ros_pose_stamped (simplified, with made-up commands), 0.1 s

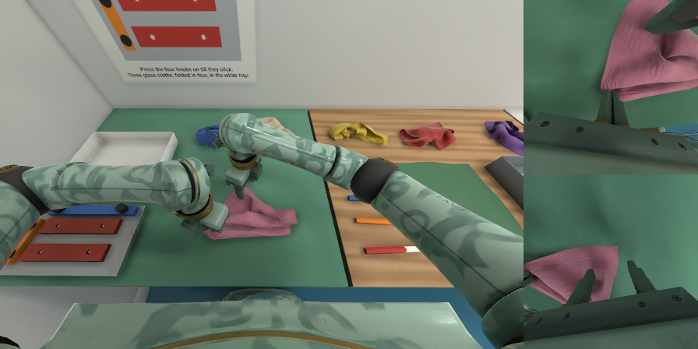R 441 47 837, -2 2 -100, 90 -43 -3, 58. L 318 129 845, 0 0 -100, -35 -94 0, 2. Base. Head 0 55. Camera 168 0 1291, 57 0 -82, 0 -100 0
right_pose: {position: {x: 0.4407, y: 0.0466, z: 0.8368}, orientation: {x: -0.844, y: -0.536, z: 0.004, w: 0.015}}
right_gripper: {position: 0.0585}
left_pose: {position: {x: 0.3176, y: 0.1294, z: 0.8452}, orientation: {x: -0.984, y: 0.178, z: -0.001, w: 0.002}}
left_gripper: {position: 0.0020}
base: {forward: 0.0000, left: 0.0000, turn_left: 0.000}
head: {pan: -0.001, tilt: 0.960}

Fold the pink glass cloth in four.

right_pose: {position: {x: 0.4401, y: 0.0468, z: 0.8353}, orientation: {x: -0.797, y: -0.604, z: 0.002, w: 0.012}}
left_gripper: {position: 0.0049}
base: {forward: 0.0000, left: 0.0001, turn_left: 0.000}
head: {pan: -0.004, tilt: 0.961}
